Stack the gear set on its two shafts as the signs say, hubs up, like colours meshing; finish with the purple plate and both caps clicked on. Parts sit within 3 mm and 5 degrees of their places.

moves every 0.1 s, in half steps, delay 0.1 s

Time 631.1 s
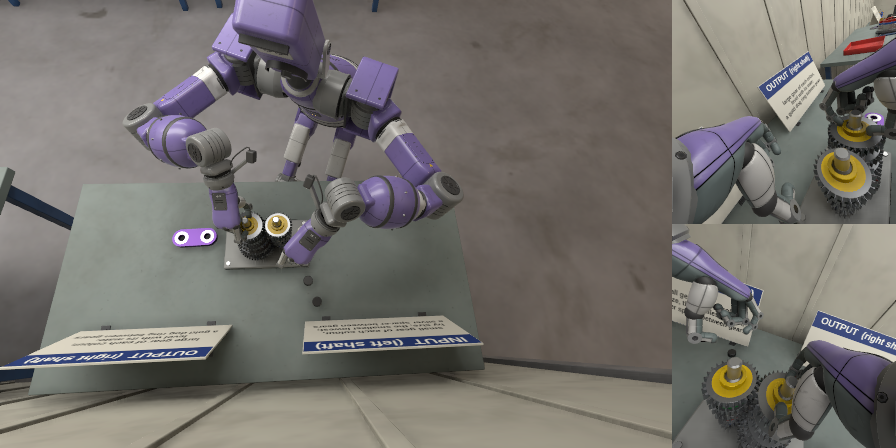C569 R456690322526597498491500400021t517521607i517570609m506545563r490543555e389677385 L485690307479597515557500582028t516483607i516423608m506456574r490460566e575676338

R500438500t499496500i499507499m500499506r500499505
R500450500t499498499i499504499m500500506r500499505
R500476500m500500506r500499505
R500494500m500500505r500499505
Rm500500504r500499504
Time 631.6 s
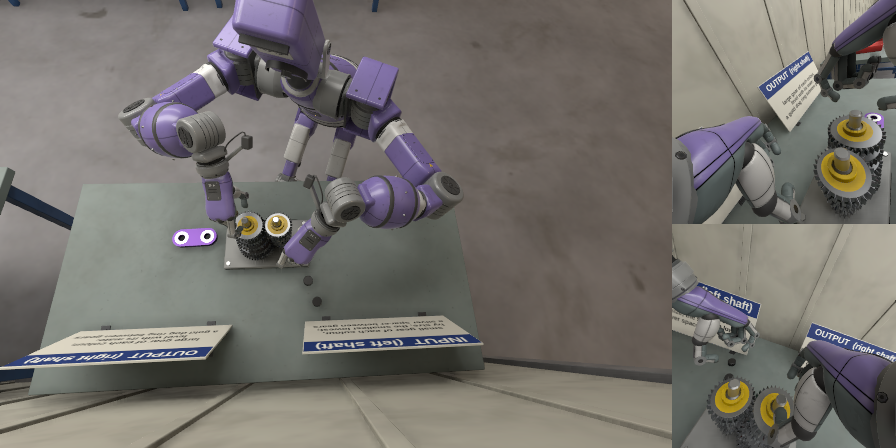C569 R456679322525597498491501400029t516517607i516577608m506544570r490541562e391671383 L485690307479597515557500582028t516483607i516423608m506456574r490460566e575676338

Rm500500502
Rt501500501i500501502
Rt502496508i499507510
Rt503487515i499517516
Rt498477514i499522512
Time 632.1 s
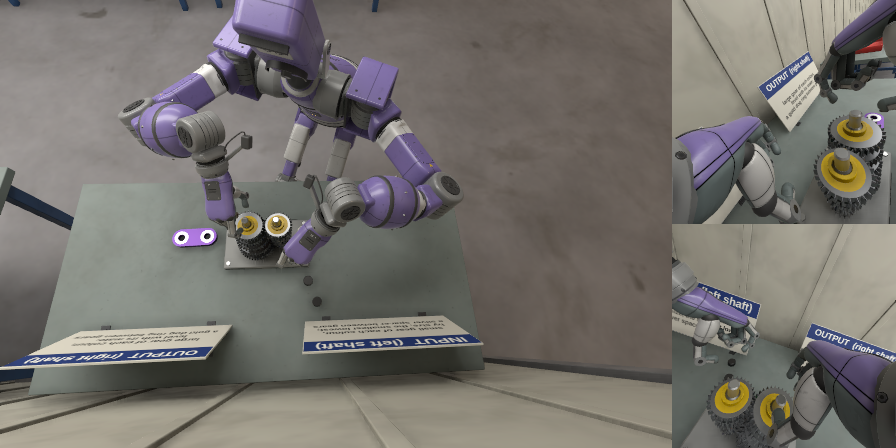C569 R456679322525597498491501400034t517514612i515583616m506544574r490540566e391671383 L485690307479597515557500582028t516483607i516423608m506456574r490460566e575676338

Rt499477507i501516505
Rt499486502i501510500
Rt499495500
Rt499498500
hold
R486508501t500509501i500495502
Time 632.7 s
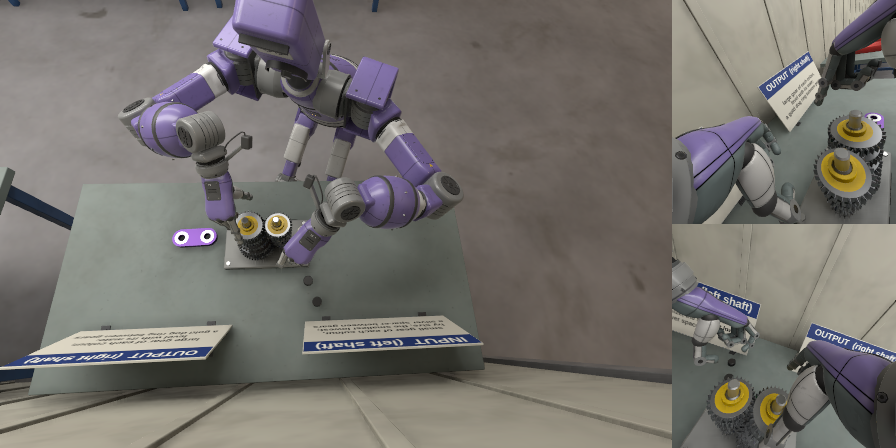C569 R456679322525597498491501400071t516489623i515606624m506544574r490540566e391671383 L485690307479597515557500582028t516483607i516423608m506456574r490460566e575676338

R464524503500498500500t500513502i500489502
R440542505499494498500t500514501i500489501
R424556504499492498500i500490500
R415562506500492500500i500496500
R414562507500492500500i500497500
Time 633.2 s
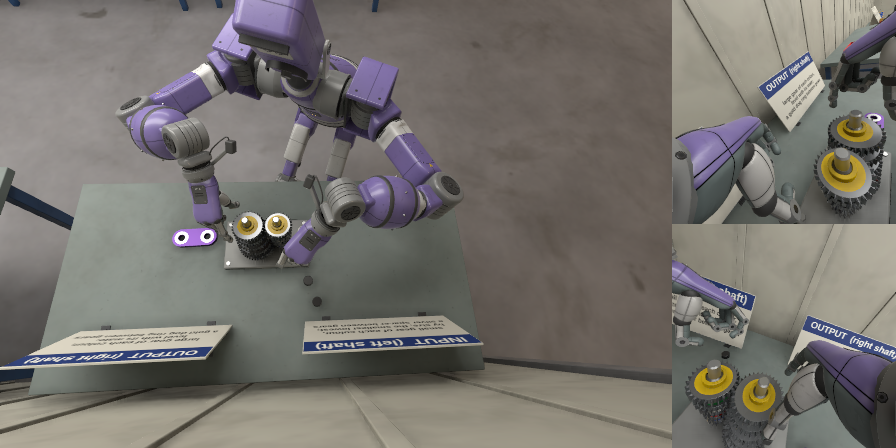C569 R445686323526597499495500400050t515503626i515592625m506544574r490540566e384678391 L485690307479597515557500582028t516483607i516423608m506456574r490460566e575676338

R413562506500492500500t499492499i499497500
R411562507500494500500t500503501i500488500m500500499r500500499
R413562506500494500500t500503500i500497500m500500501r500500501
R413564506500492500500t501515499i501490500m500500498r500500499
R413562506500492500500t500499499i500507500m500500501r500500501
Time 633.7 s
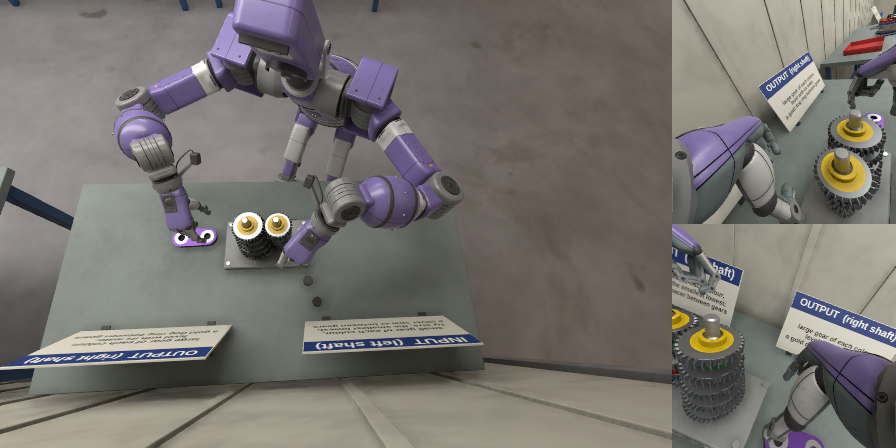C569 R423702324526597500501500400044t515505626i515583626m506544574r490540565e375687408 L485690307479597515557500582028t516483607i516423608m506456574r490460566e575676338

R413562506500492500500
R420556505500494500500
R430552505500494500500
R451534503
R476516502
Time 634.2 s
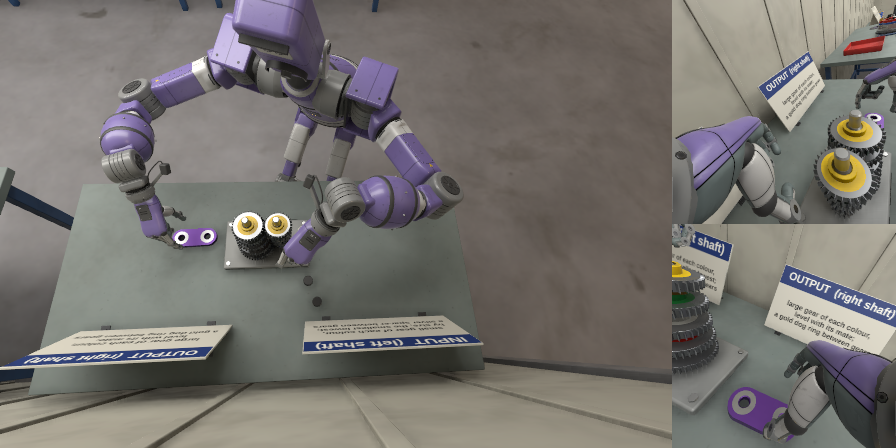C569 R401718326526596502508500400048t515504625i515589626m506544575r490540566e371693420 L485690307479597515557500582028t516483607i516423608m506456574r490460566e575676338

R493504501
hold
hold
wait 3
R520518502
R537536504
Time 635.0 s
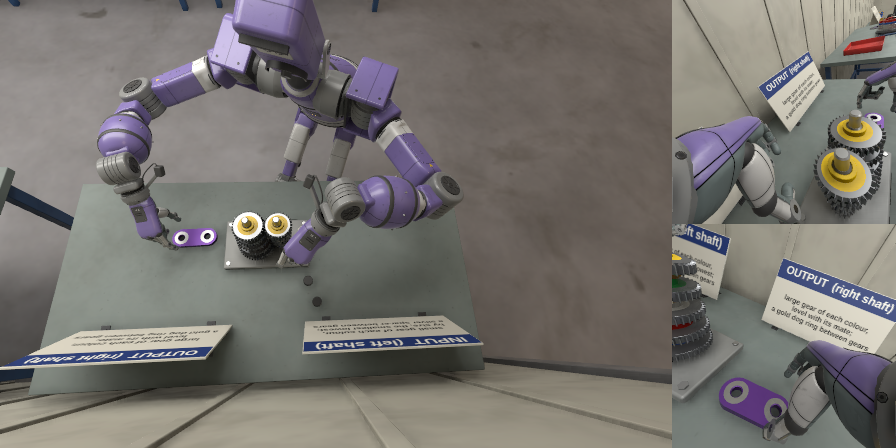C569 R399719326526596502508500400048t515504625i515590626m506544575r490540566e371693420 L485690307479597515557500582028t516483607i516423608m506456574r490460566e575676338

R545550505
R537548504
R520542502
R506532501
R501518502501498502500
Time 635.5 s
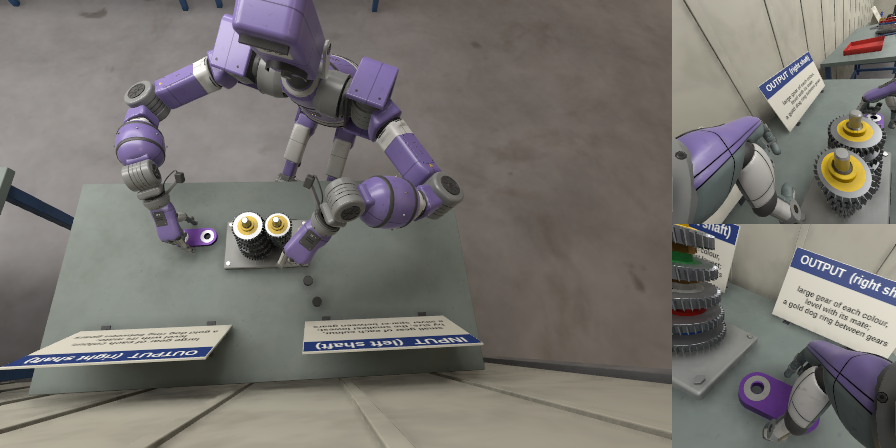C569 R407730327526597502508500400048t515504625i515590626m506544575r490540566e372697421 L485690307479597515557500582028t516483607i516423608m506456574r490460566e575676338

R500506500
R500504500
R500504500t499505500i500495500m500500499r500500499
Rt500514500i501487500m500500497r500500497
Rt500522499i501478499
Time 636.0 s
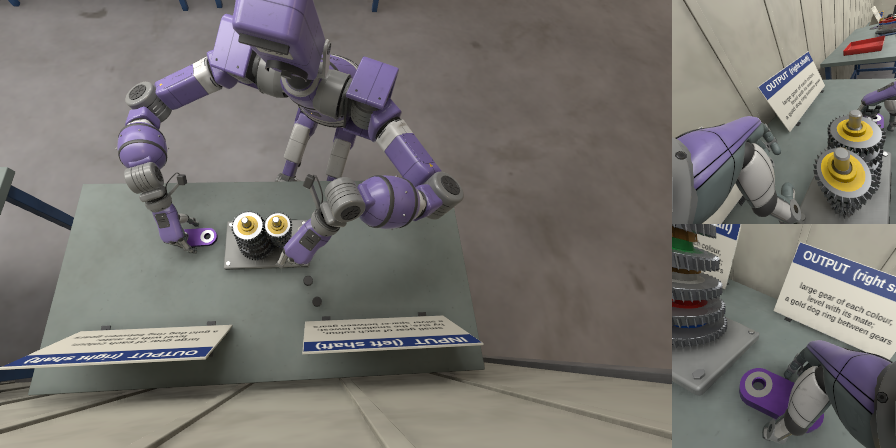C569 R407732327525597503509500400042t516507625i516585626m506544573r490540565e372698421 L485690307479597515557500582028t516483607i516423608m506456574r490460566e575676338

R500504500500500500500t500523497i501479497m500500497r500500497
Rt500523496i501480496m500500497r500500497
Rt501523496i502480496m500500497r500500497
Rt501524496i502480496m500500497r500500497
Rm500500497r500501497
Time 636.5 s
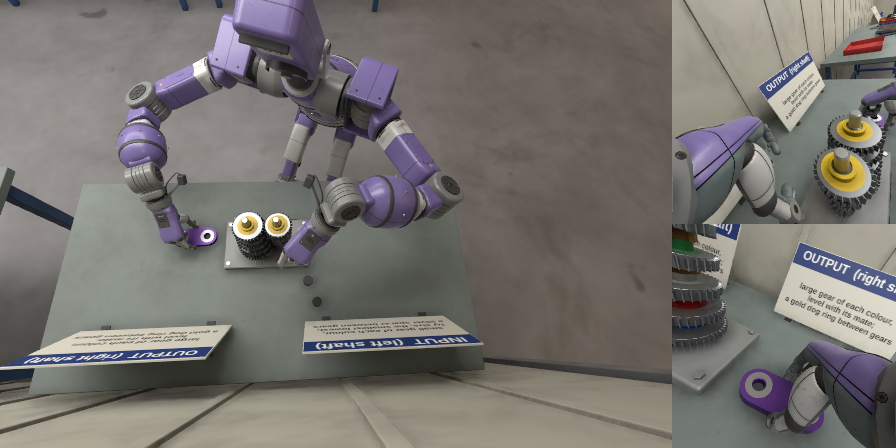C569 R407732327525597503509500400031t516514625i516577625m506544568r490540560e372698421 L485690307479597515557500582028t516483607i516423608m506456574r490460566e575676338

R500502500
R500492500m500500497r500501498
R500476500
R502452499
R504434499i502479496m500501498r500501499
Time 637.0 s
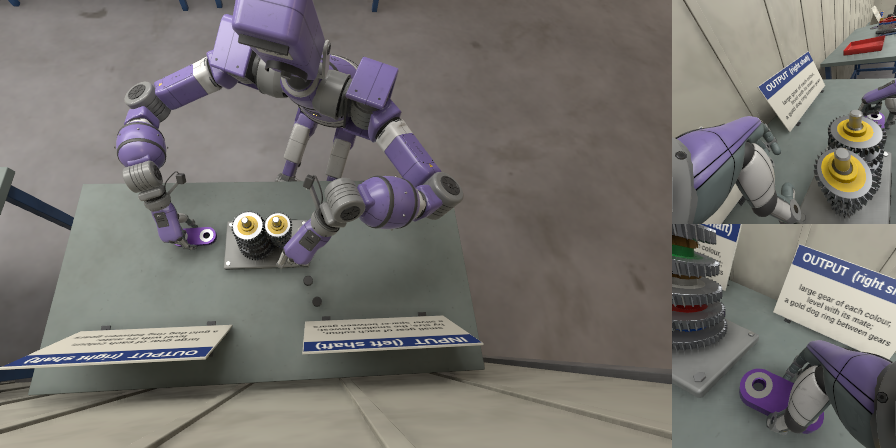C569 R407729327525597503509501400031t515515625i515577625m506544565r490542557e372697420 L485690307479597515557500582028t516483607i516423608m506456574r490460566e575676338

R509416498
R514408499500502500500
R522398498
R523394497e502454468
R526392497
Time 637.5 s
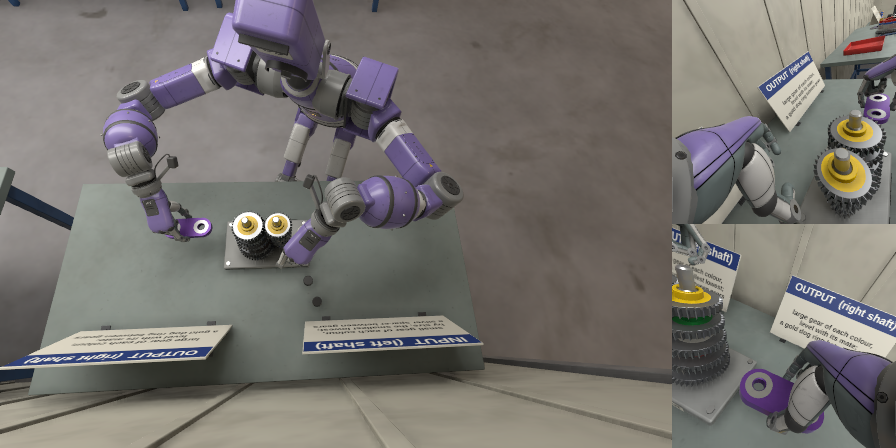C569 R411707327525597502508500400031t515515625i515577626m506545563r490543556e372690415 L485690307479597515557500582028t516483607i516423608m506456574r490460566e575676338

R530390496
R537398496500502500500
R546400497
R559418494500502500500
R573432493
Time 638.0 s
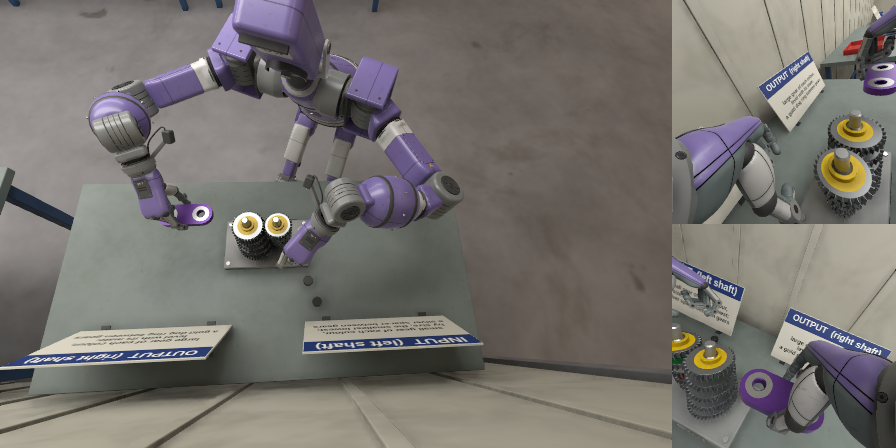C569 R422679326525597502507500400031t515515625i515577626m506545563r490543556e376675402 L485690307479597515557500582028t516483607i516423608m506456574r490460566e575676338

R588458491500502500500
R599474490
R605492490
R601502491
R586510493
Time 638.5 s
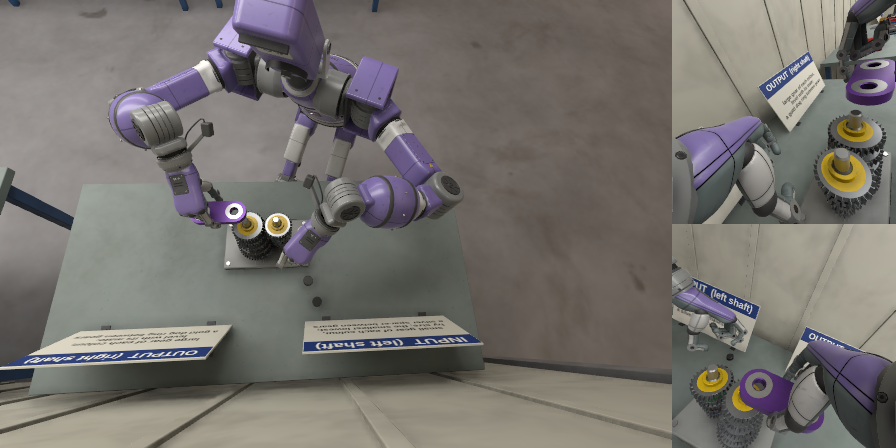C569 R444673324525597502506500400031t515515625i515577626m506545563r490543556e384670391 L485690307479597515557500582028t516483607i516423608m506456574r490460566e575676338

R571510492499502498500
R545506495
R524502498
R510500500
R504498499
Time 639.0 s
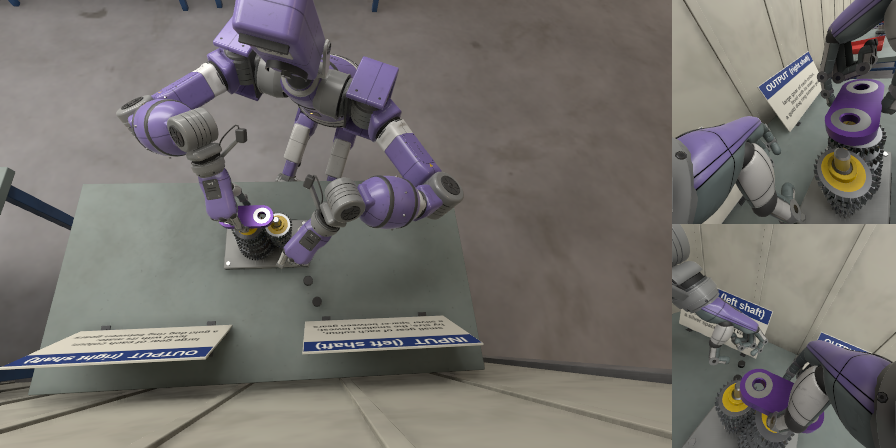C569 R458675322526597501505500400031t515515625i515577626m506545563r490543556e391669383 L485690307479597515557500582028t516483607i516423608m506456574r490460566e575676338

hold
R501498502
hold
hold
hold
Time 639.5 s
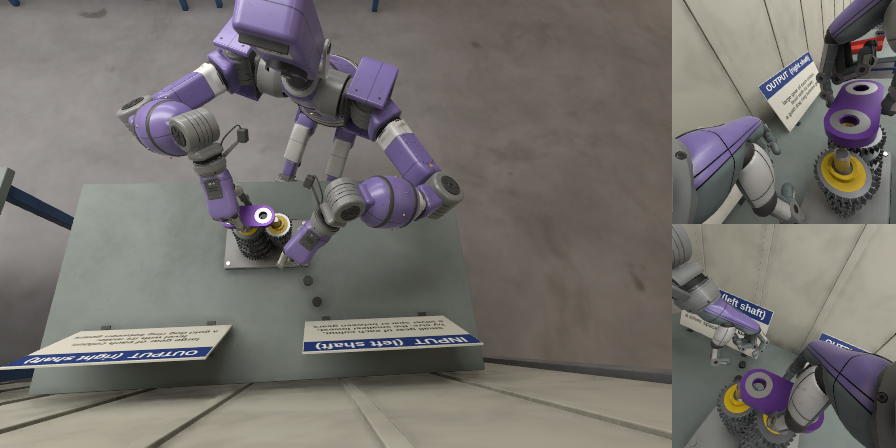C569 R458675322526597501505500400031t515515625i515577626m506545563r490543556e392669383 L485690307479597515557500582028t516483607i516423608m506456574r490460566e575676338

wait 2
R513500500
R526502500
R534504501
R530504502
R520510502
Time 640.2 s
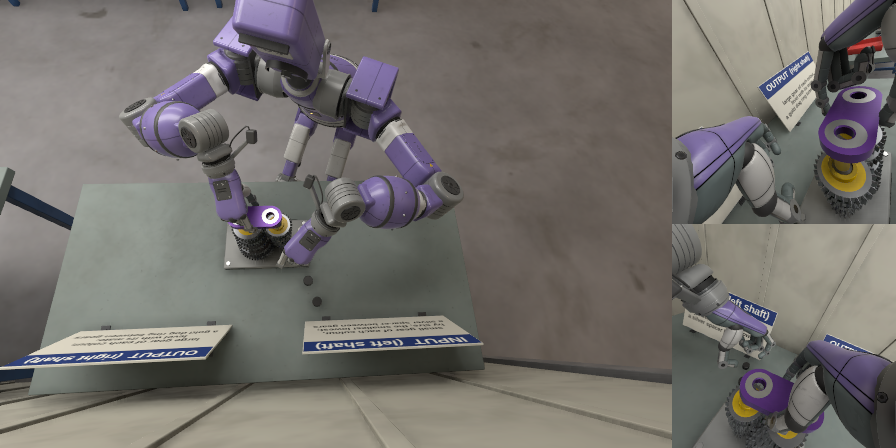C569 R464676322526597501505500400031t515515625i515577626m506545563r490543556e394668381 L485690307479597515557500582028t516483607i516423608m506456574r490460566e575676338

R508516501
R500522500
R498524501
R500532500
R500536500
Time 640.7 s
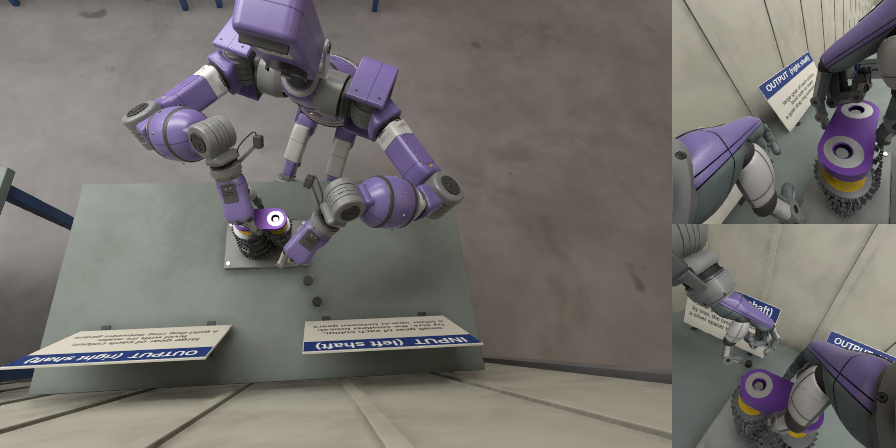C569 R465682323526597501505500400031t515515625i515577626m506545563r490543556e394672381 L485690307479597515557500582028t516483607i516423608m506456574r490460566e575676338

R500526500
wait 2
Rt501511499i501489499
Rt500499500i500499500
Ri500501500
R500496500t500499500i500501500
R500478500t500499500i500502500
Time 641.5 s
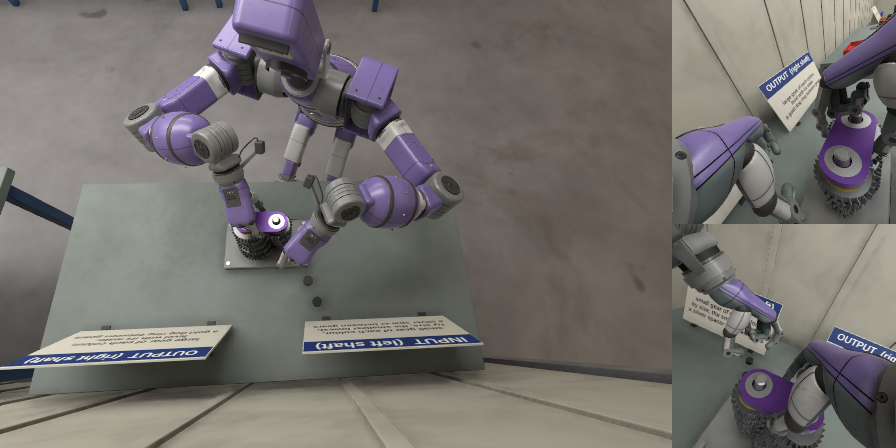C569 R465685323526597501505500400034t516513625i515579626m506545563r490543556e393674381 L485690307479597515557500582028t516483607i516423608m506456574r490460566e575676338

R500460500t500498500i500502500
R500450500t500493500i500507500m500499504r500499503
R500452500t500494500m500500506r500498506
R500468500t500497500i500504500m500500506r500498506
Rm500500506r500499505
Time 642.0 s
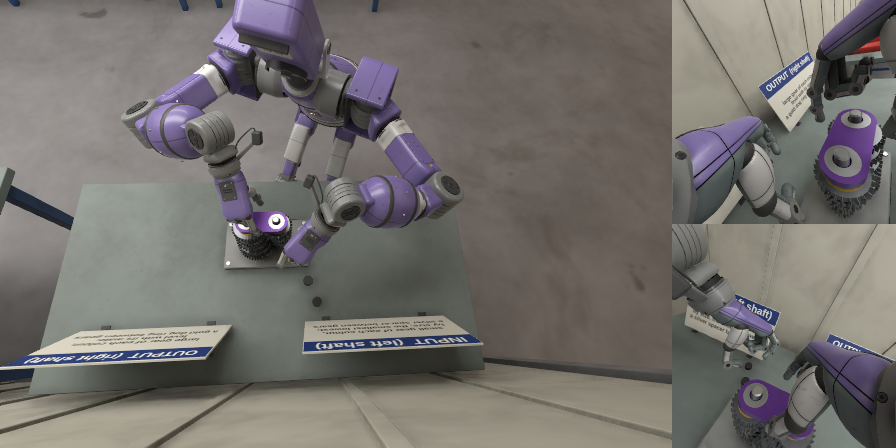C569 R465676323526597501505500400043t515507625i515586626m506544567r490541560e395668380 L485690307479597515557500582028t516483607i516423608m506456574r490460566e575676338

Rm500499505r500500504
Rm500499504
hold
Rm500500501 Lt500502503i499497505
Lt501509512i498488514
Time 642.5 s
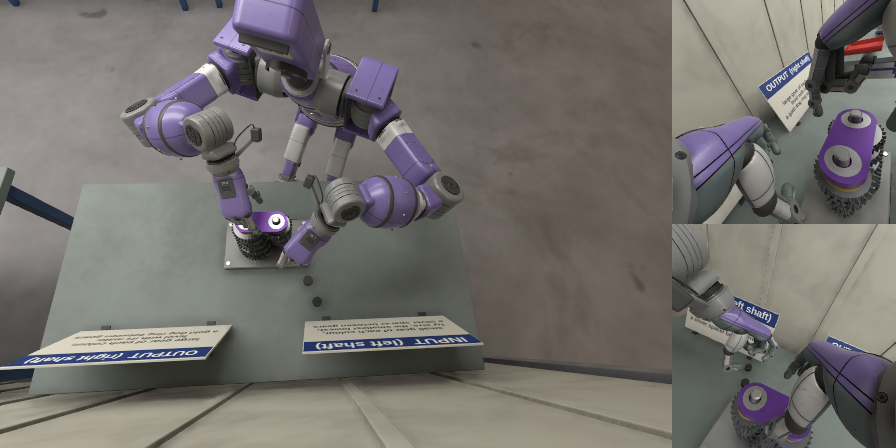C569 R465674323526597501505500400043t515507625i515587626m506543574r490540566e395667380 L485690307479597515557500582029t516484608i516422609m506456574r490460566e575676338

Lt502518516i499478515
Lt498523511i500478508
Lt499519504i501487502
Li500495500
Lt499504499i500499500
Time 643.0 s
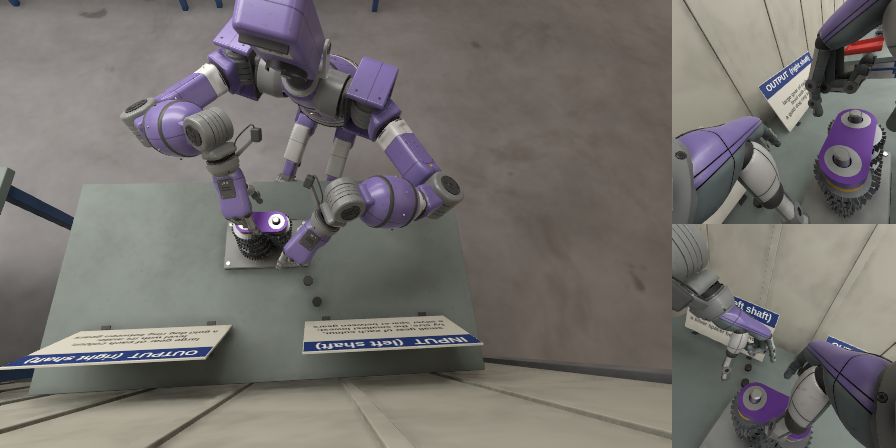C569 R465674323526597501505500400043t515507625i515587626m506543574r490540566e395667380 L485690307479597515557500582070t516511623i515394624m506456574r490460566e575676338

hold
L503504498t499493501i500502501
L515518480t499488502i500508502
L527536460t500484501i500511501
L541550442t500487500i500512500
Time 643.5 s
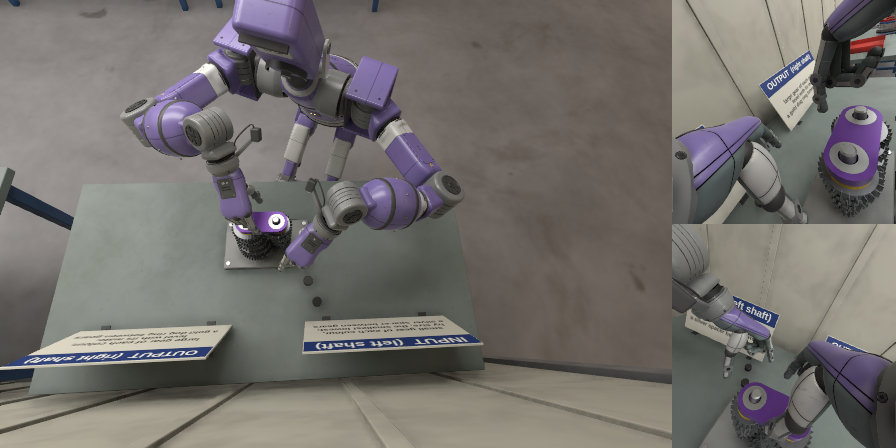C569 R465674323526597501505500400043t515507625i515587626m506543574r490540566e395667380 L487692305479597515557500582059t515503625i515400625m506456574r490460566e576676339

L549560433t500490500i500511500
L551564429t500489500i500513500
L552566428i500513500
L551564429i500505500
L549562430t500497500i500505500
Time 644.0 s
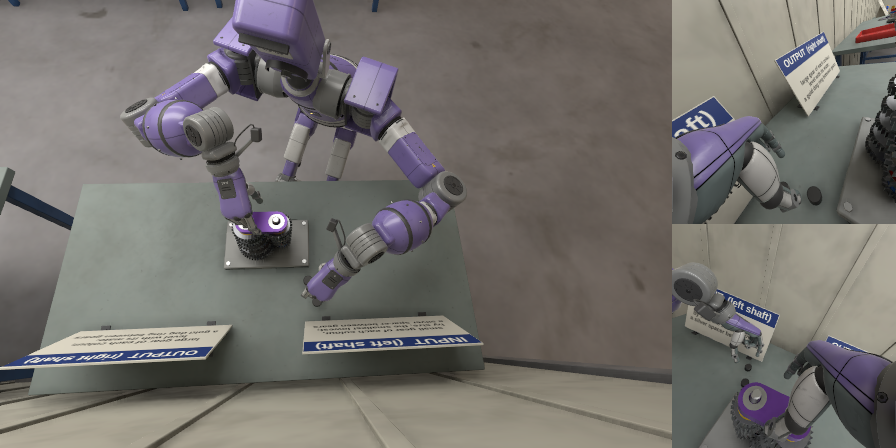C569 R465674323526597501505500400043t515507625i515587626m506543574r490540566e395667380 L500709286479596516557499582031t515485625i515421625m506456574r490460566e581683343

L544556437i500503500
L536546448t500497500i500506500
L522528470t500499500i500501500
L508510488
hold
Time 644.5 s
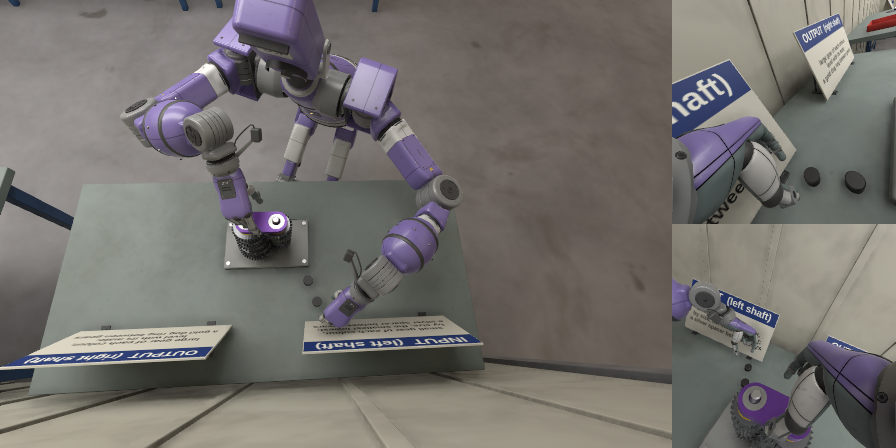C569 R465675323526597501505500400043t515507625i515587626m506543574r490540566e395667380 L508719275479596515557500582026t515482625i515425625m506456574r490460566e580686343

L500498500i500499500
hold
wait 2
L483518511
L469536519498500501500e501506502
L460548524
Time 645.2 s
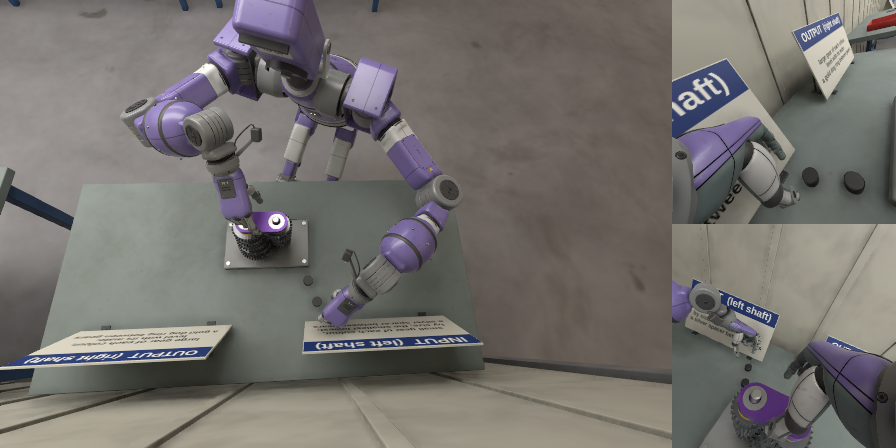C569 R465675323526597501505500400043t515507625i515587626m506543574r490540566e395667380 L505722277479597515557500582027t515482625i515424625m506456574r490460566e580687343

L468546521
L480542513
L492534506
L498518501
L500506500
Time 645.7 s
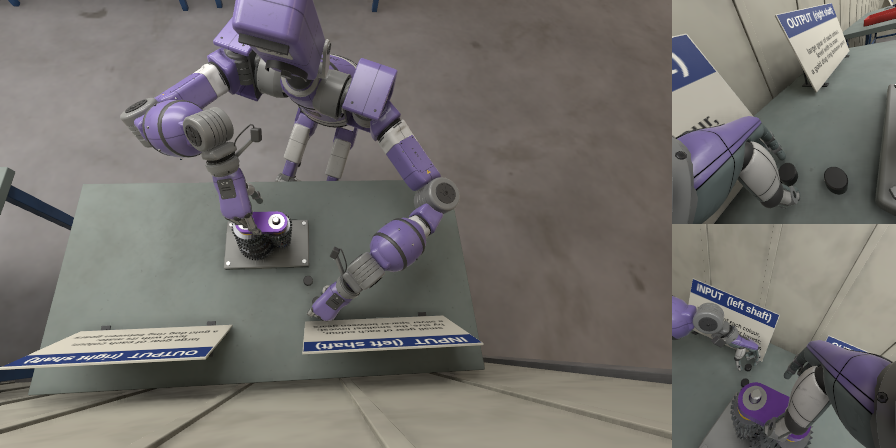C569 R465674323526597501505500400043t515507625i515587626m506543574r490540566e395667380 L500731280478597514557501582027t515482625i515424625m506456574r490460566e580690343

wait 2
Lt500494500i500505500
Lt500488500i500511500
Lt500488500i500512500
Lt500495500i500506500
Lt500495498i501506498
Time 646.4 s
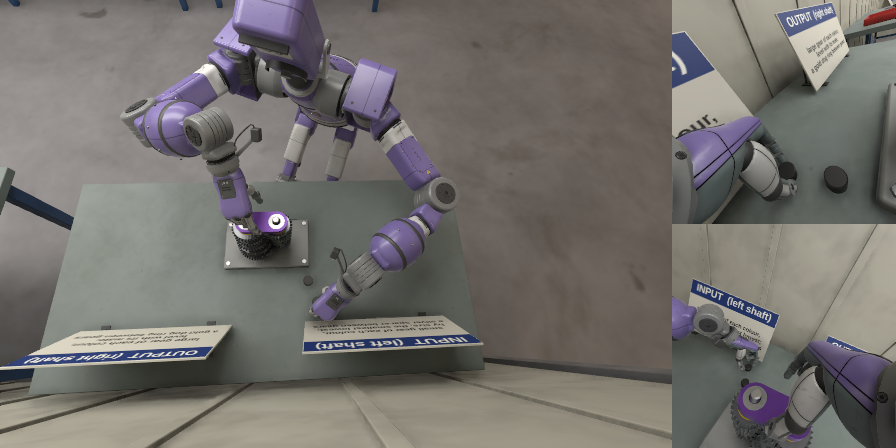C569 R465674323526597501505500400043t515507625i515587626m506543574r490540566e395667380 L501731280478597514557501582013t515473625i515433626m506456574r490460566e580690343

Lt501488496i502512496m500500497r500500497
Lt502481494i503517494
Lt502482495m500500497r500500497
Lm500500497r500500497
Li502516495m500500497
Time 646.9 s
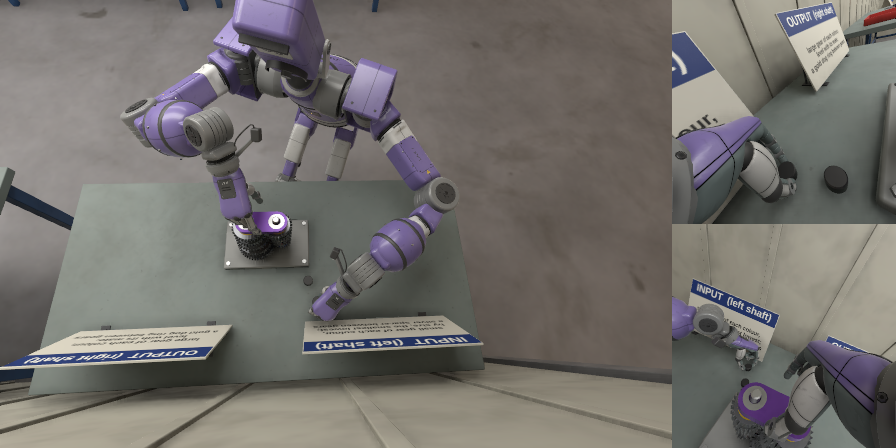C569 R465674323526597501505500400043t515507625i515587626m506543574r490540566e395667380 L501731280478597514557501582011t515472624i516435625m507456570r490460562e580690343

Lm500500497r500500497
hold
Lm500500497r500499497
R483496508 L500492500
R454492519500502500500 L500476500m500500497r500499498
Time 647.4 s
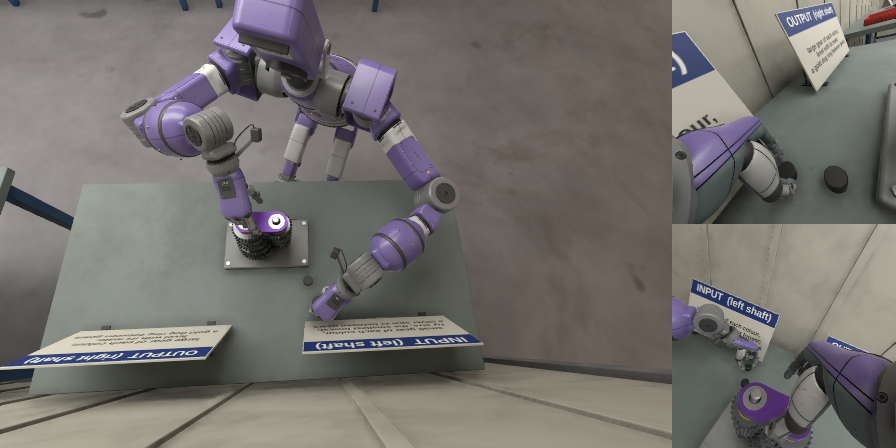C569 R465674323526597501505500400043t516507625i515587626m506543574r490540566e395667380 L501731280478597514557501582011t515472624i516435625m507456566r490459558e580690343

R428494529500504500500 L497454505
R418502532500506500500 L493438511
R438508524 L489428522m500499499r500499499
R467506513 L484416531
L478410543
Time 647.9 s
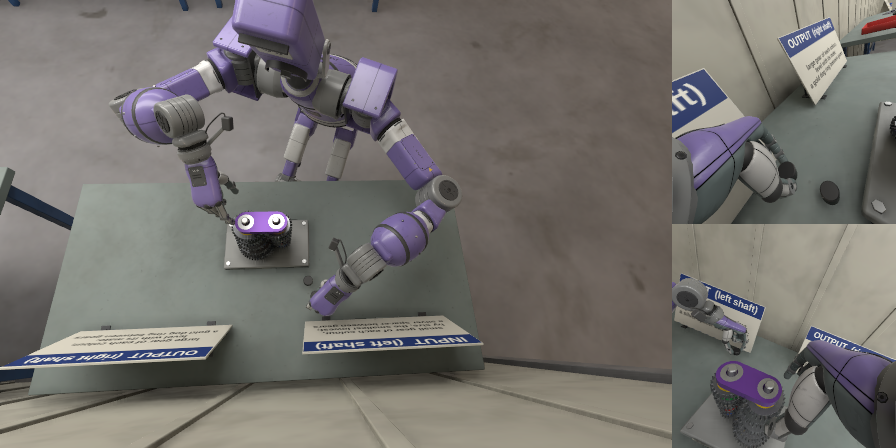C569 R448675329526597500502499400043t515507625i515587626m506543574r490540566e384670391 L498715284478597514557501582011t515472624i516435625m507455563r490458556e580686343

L474406551e497464493
L469404558e493464491
L469406558e484464487
L469406561e480462485
L467408562
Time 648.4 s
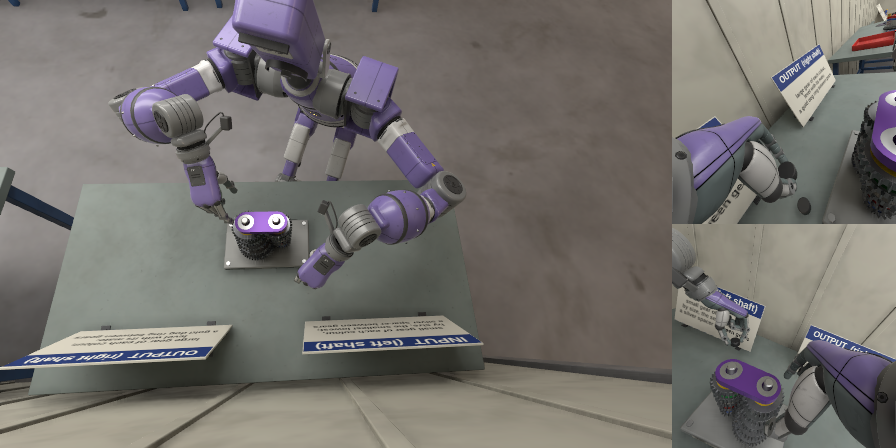C569 R449674329526597500502500400043t515507625i515587626m506543574r490540566e384670391 L492693296478597514557501582011t515472624i516435625m507455563r490457556e578679341

L467418565
L464428567
L466450566
L469470561
L475486548
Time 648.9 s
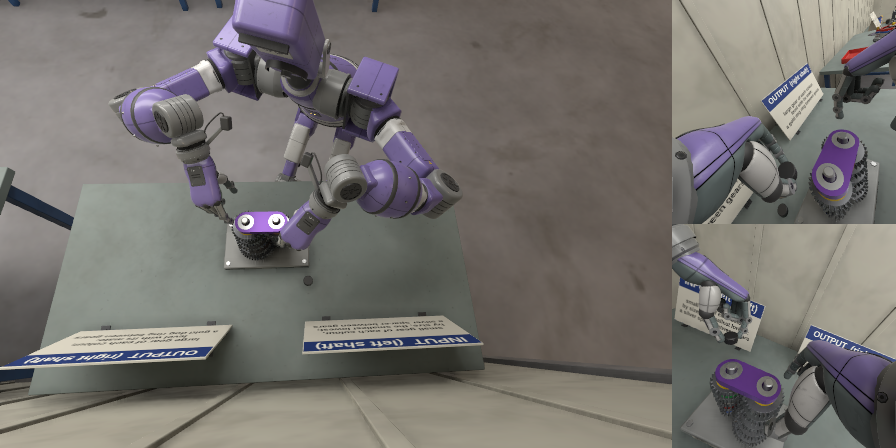C569 R449675329526597500502500400043t515507625i515587626m506543574r490540566e384670391 L483675313478597514557501582011t515472624i516435625m507455563r490457556e572670336

L484496531t503482494r500499500
L491500515
L497500505
L498500504
hold
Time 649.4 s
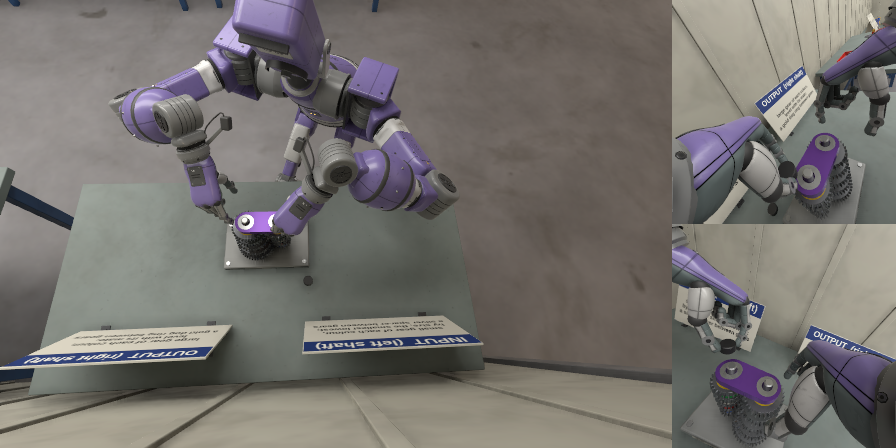C569 R449675329526597500502500400043t515507625i515587626m506543574r490540566e384670391 L480674319478597514557501582011t517471624i516435625m507455563r490457556e569668335

hold
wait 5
L488504507
L478508515t500483495
L474510518
L475510517
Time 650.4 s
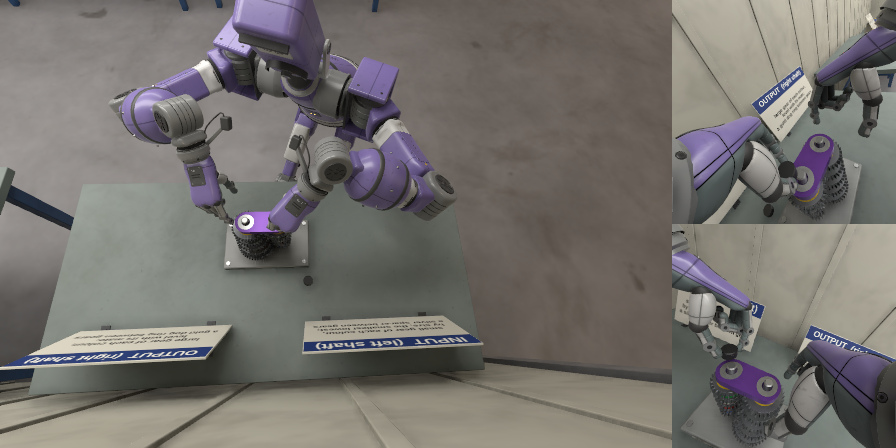C569 R448675329526597500502500400043t515507625i515587626m506543574r490540566e384670391 L477675321478597514557501582011t516471624i516435625m507455563r490457556e567668334

L483512511
L493516503
L500516500
L502514499
L500514500
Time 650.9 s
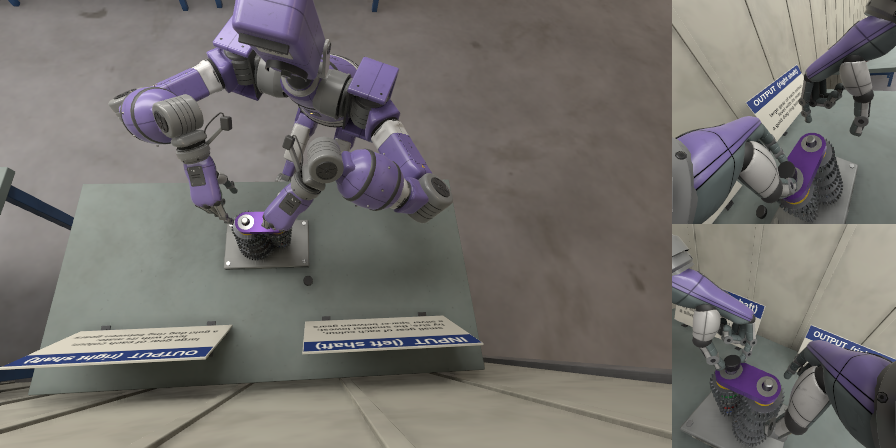C569 R449675329526597500502500400043t515507625i515587626m506543574r490540566e384670391 L474679323478597514557501582011t515471624i516435625m507455563r490457556e565670333

L500516500
hold
hold
hold
L500508500t503478493i503521493
L498516501t505465485i506533485m500500501r500501501
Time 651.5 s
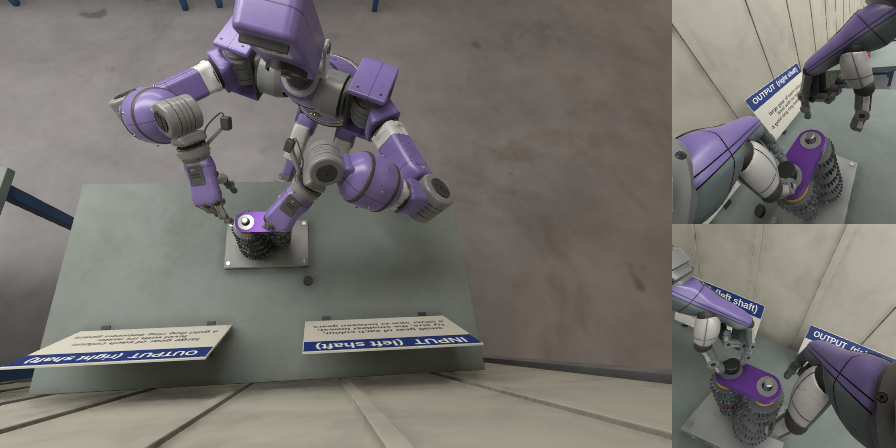C569 R449675329526597500502500400043t515507625i515587626m506543574r490540566e384670391 L474681323478597514557501582011t515471624i516435625m507455563r490457556e566671334

L498522501t505459479i507539479e507506502
L498526501t505458479i508540479m500499500e508502504
L497526500m500500499r500500499e504506502
Li508540478
hold
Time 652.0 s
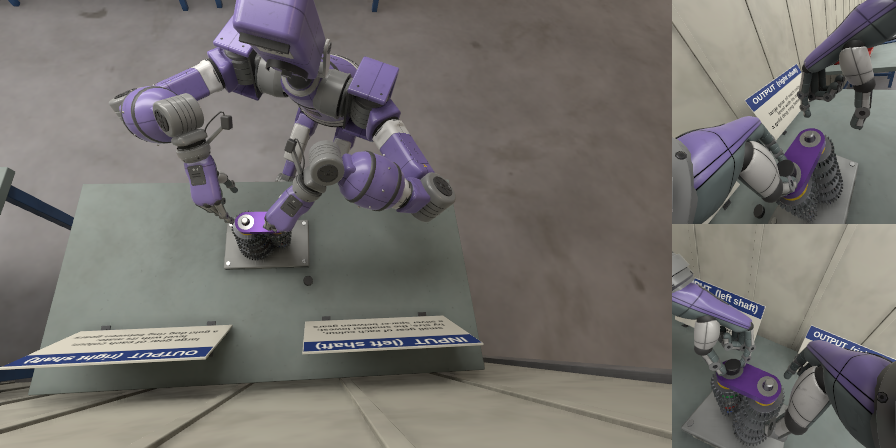C569 R449674329525597500502500400043t515507625i515587626m506543574r490540566e384670391 L475682323477596513557502582010t517470624i515435624m507455563r490457556e567671334

hold
L497516500
L497508500
L497500500
L497496500
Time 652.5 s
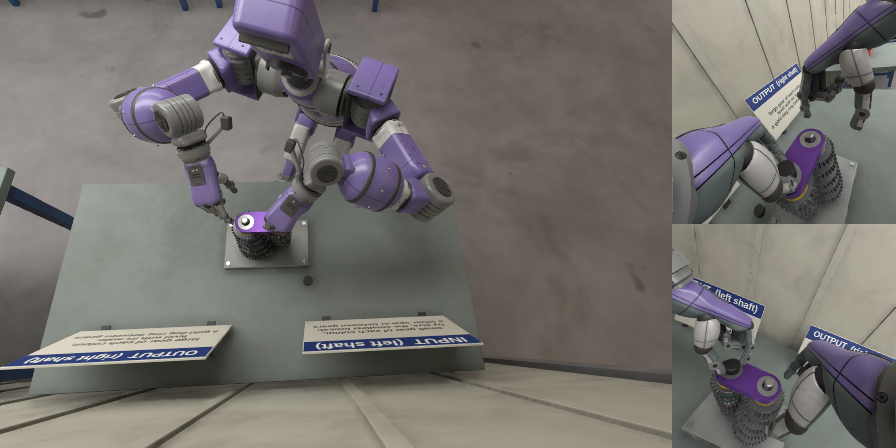C569 R449675329526597500502500400043t515507625i515587626m506543574r490540566e384670391 L474681323478596514557501582010t517470624i515435624m507455563r490457556e567670334

L497496500
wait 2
L497496500t502477492i504522492
L497494500t501500500i500501500
Lt500501500i500499500
Lt500501500i500499500
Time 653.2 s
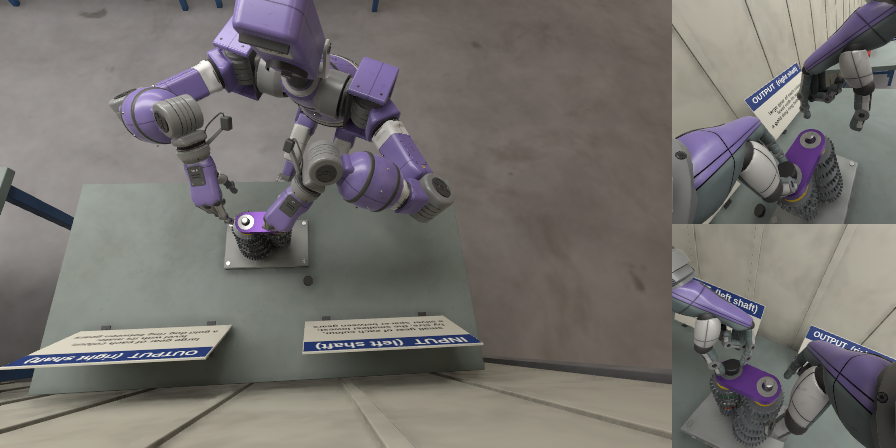C569 R449674329526597500502500400043t515507625i515587626m506543574r490540566e384670391 L474681323478597514557500582014t516473624i515434625m507455563r490457556e566670334

Lt500500499i500498500
Lt500501500i500498500
Lt500507500i500494500m500501504r500501504
Lt499507500m500501506r500502506
Lt499503500i500497500m500500506r500502507
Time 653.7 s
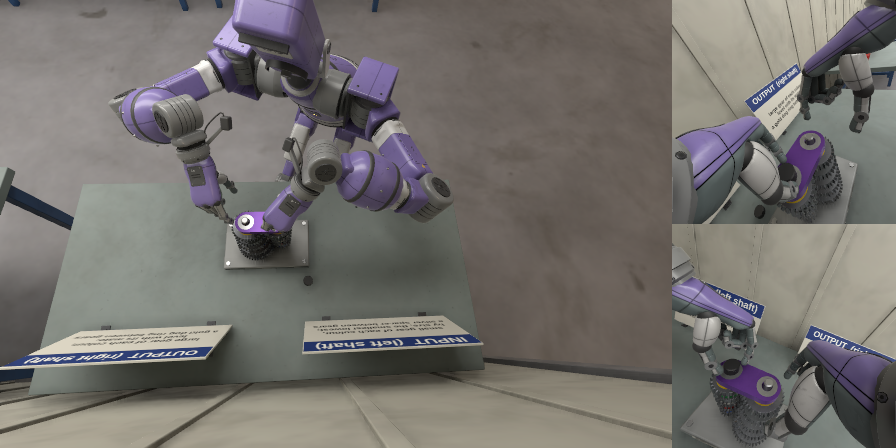C569 R449675329526597500502500400043t515507625i515587626m506543574r490540566e384670391 L474680323478597514557501582022t516479624i515428625m507456566r490459559e566670334

Lm500500506r500501506
Lm500500505
Lm500500504r500500502
L500490500r500500501
L501476502
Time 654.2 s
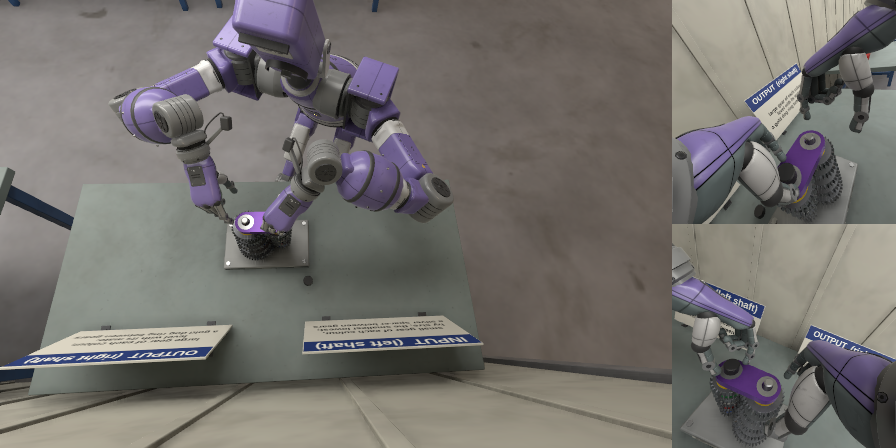C569 R449675329526597500502500400043t515507625i515587626m506543574r490540566e384670391 L474680323478597514557501582022t515479624i515427625m507456574r490460565e566669334

L501464502
L500460500
L499468498
L500484500
hold
